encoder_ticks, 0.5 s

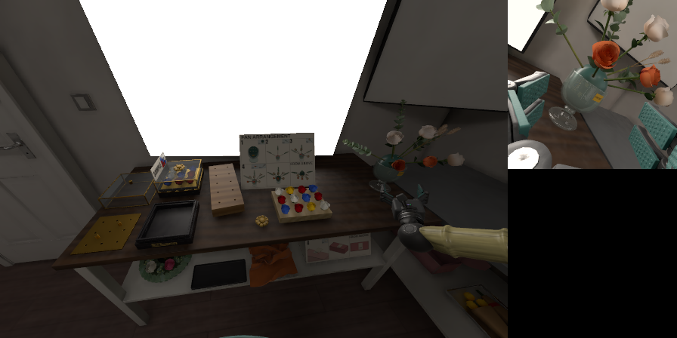R joints 138 62 10 124 -24 72 -65, 760 -498 941, 96 -26 8, -27 -90 33, 103. Torso joints 527. Base. Camera 137 13 1395, 82 13 -55, 16 -99 0
3619,2757,2158,3454,1777,2869,1314,103,527,0,0,2048

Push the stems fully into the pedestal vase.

3628,2771,2151,3473,1771,2878,1303,112,527,0,0,2048
